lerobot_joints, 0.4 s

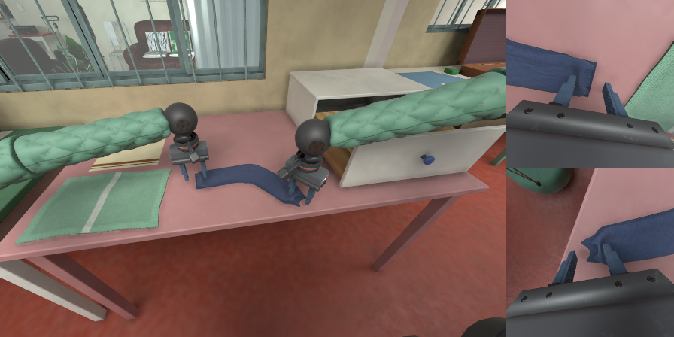R joints 117 55 -124 138 91 -71 129, 523 -217 34, 0 0 -100, 78 63 0, 50. L joints 82 43 -83 118 85 -94 81, 662 108 36, 0 0 -100, -11 99 0, 50. Torso joints 506. Base. Camera 145 -13 494, 75 -11 -66, -15 -99 0
{"right_j1.pos": 116.5, "right_j2.pos": 55.5, "right_j3.pos": -124.1, "right_j4.pos": 137.7, "right_j5.pos": 90.9, "right_j6.pos": -71.4, "right_j7.pos": 128.7, "right_grip.pos": 45, "left_j1.pos": 81.6, "left_j2.pos": 42.6, "left_j3.pos": -83.0, "left_j4.pos": 118.3, "left_j5.pos": 84.5, "left_j6.pos": -93.8, "left_j7.pos": 81.2, "left_grip.pos": 46, "t1.pos": 506.2, "forward.pos": 0.0, "left.pos": 0.0, "turn_left.pos": 0.0}

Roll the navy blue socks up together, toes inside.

{"right_j1.pos": 116.6, "right_j2.pos": 51.7, "right_j3.pos": -122.4, "right_j4.pos": 133.5, "right_j5.pos": 94.0, "right_j6.pos": -70.9, "right_j7.pos": 127.5, "right_grip.pos": 45, "left_j1.pos": 85.7, "left_j2.pos": 43.4, "left_j3.pos": -80.4, "left_j4.pos": 118.5, "left_j5.pos": 89.9, "left_j6.pos": -97.1, "left_j7.pos": 80.8, "left_grip.pos": 91, "t1.pos": 507.6, "forward.pos": 0.0, "left.pos": 0.0, "turn_left.pos": 0.0}
